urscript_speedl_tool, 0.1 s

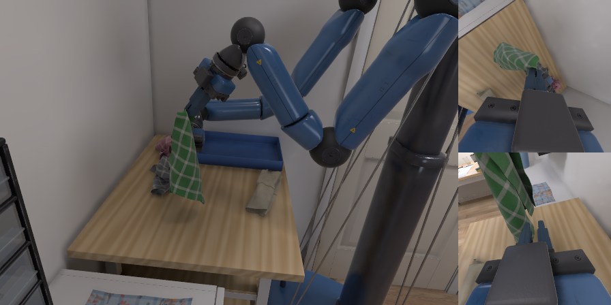R -117 427 789, -13 41 -90, -99 0 15, 16. L -78 244 730, -55 83 12, -53 -45 71, 2. Base. Camera 583, 3 44 90, 100 -6 0

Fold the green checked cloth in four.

speedl(in_tool([0.038, 0.029, 0.080, 0.24, 0.00, -0.10]), a=5) # right
rq_move(212) # right
speedl(in_tool([0.000, 0.000, 0.000, 0.00, 0.00, 0.00]), a=5) # left
rq_move(255) # left
set_base([0.000, 0.000, 0.00])
